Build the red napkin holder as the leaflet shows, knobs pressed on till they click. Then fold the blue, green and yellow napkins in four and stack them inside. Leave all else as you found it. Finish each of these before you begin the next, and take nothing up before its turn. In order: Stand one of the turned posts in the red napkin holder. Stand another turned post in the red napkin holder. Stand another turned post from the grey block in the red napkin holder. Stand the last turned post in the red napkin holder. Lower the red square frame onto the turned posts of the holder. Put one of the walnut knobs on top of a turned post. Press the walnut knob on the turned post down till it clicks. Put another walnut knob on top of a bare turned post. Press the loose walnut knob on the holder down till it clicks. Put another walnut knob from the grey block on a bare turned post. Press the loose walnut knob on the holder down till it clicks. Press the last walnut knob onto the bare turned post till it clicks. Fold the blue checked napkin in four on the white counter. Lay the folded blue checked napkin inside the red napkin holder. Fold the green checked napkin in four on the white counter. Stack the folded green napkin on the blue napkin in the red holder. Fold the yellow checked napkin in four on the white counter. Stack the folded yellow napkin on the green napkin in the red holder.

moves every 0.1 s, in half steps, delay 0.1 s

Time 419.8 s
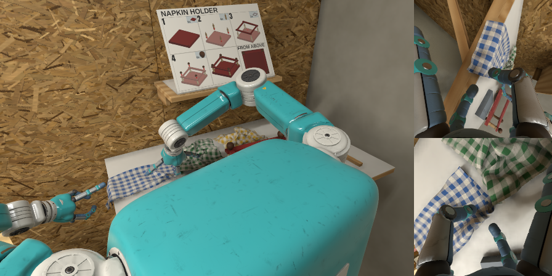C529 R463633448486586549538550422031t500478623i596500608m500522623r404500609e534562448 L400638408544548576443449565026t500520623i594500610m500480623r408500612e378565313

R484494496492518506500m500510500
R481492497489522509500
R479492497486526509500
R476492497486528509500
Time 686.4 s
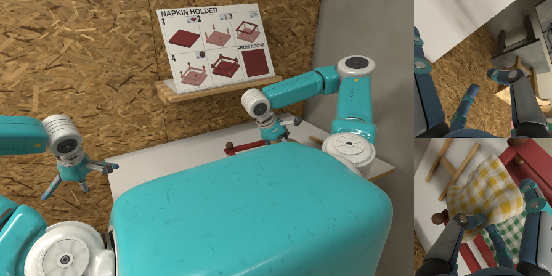C529 R559612440551583524423556471000t500496622i571500623m500509621r428500623e602552434 L409608395482591538554541427022t500518623i596500608m500482623r405500610e382534318

R473510488496500504500e469482504
R478508491e476484502
R487504493500500503500e482488499
R494500495500500503500
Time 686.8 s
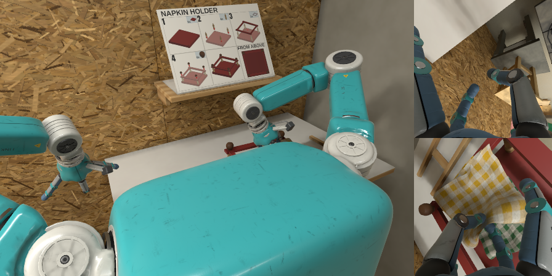C529 R552615438549584523421554470000t500496622i571500623m500509621r428500623e594548435 L409609395482591538554541427022t500518623i596500608m500482623r405500610e382534318

hold
hold
R500498500
hold
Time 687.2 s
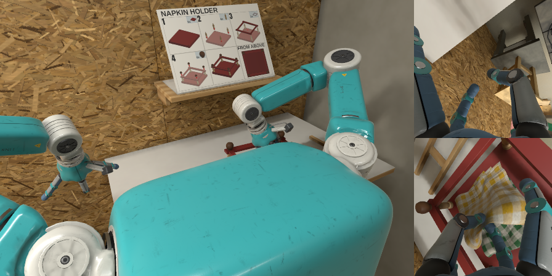C529 R551615437548585523421553470000t500496622i571500623m500509621r428500623e594548435 L409609395482591538554541427022t500518623i596500608m500482623r405500610e382534318

hold
R497498497499500501500
R491500495496500507500
R481502491493500513500
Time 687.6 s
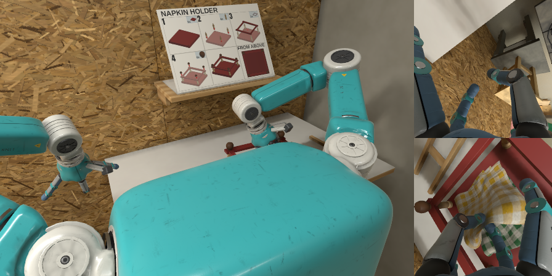C529 R551615437547585522420552469000t500496622i571500623m500509621r428500623e594548435 L409609395482591538554541427022t500518623i596500608m500482623r405500610e382534317

R475502488492500517500
R473504488491500522500
R474508490490502523500
R480510490490502523500
